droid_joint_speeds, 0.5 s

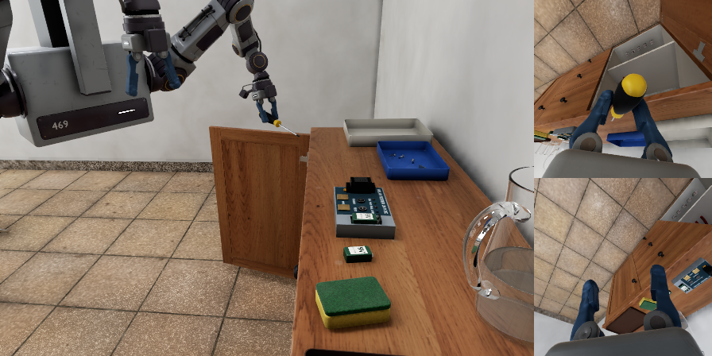R joints 156 -14 45 73 40 -78 7, 368 16 1094, 0 0 -100, 0 100 0, 72. L joints 141 31 -95 119 -65 -19 -69, 141 521 892, 31 -2 -95, 6 100 0, 26. Torso joints 401. Base. Camera 1022 -309 1209, -67 62 -41, 69 73 -4

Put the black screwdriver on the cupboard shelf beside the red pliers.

[-0.02, 0.01, 0.02, 0.03, 0.00, 0.04, 0.01, 0.00, -0.02, 0.02, 0.03, 0.00, 0.01, 0.03, -0.01, 1.00, -0.081, 0.000, 0.000, 0.000]
